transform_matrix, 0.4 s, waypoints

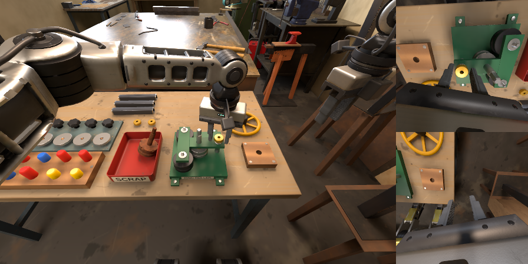R 419 -324 982, 0 0 -100, 29 -96 0, 36. L 437 -63 884, 0 0 -100, 26 97 0, 38. Base. Head 0 46. Camera 121 0 1233, 70 0 -72, 0 -100 0
right matrix: 0.956 0.293 0.000 0.419 0.293 -0.956 0.001 -0.324 0.000 -0.001 -1.000 0.982; gripper: 0.036
left matrix: -0.967 0.256 -0.004 0.437 0.256 0.967 0.000 -0.063 0.004 -0.001 -1.000 0.884; gripper: 0.038
base: 0.000 0.000 0.000
head: 0.000 0.798

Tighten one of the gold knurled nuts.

right matrix: 0.956 0.293 0.000 0.419 0.293 -0.956 0.001 -0.324 0.001 -0.001 -1.000 0.982
left matrix: -0.753 -0.658 -0.002 0.437 -0.658 0.753 -0.002 -0.062 0.003 0.000 -1.000 0.884
base: 0.000 0.000 -0.001
head: 0.001 0.795
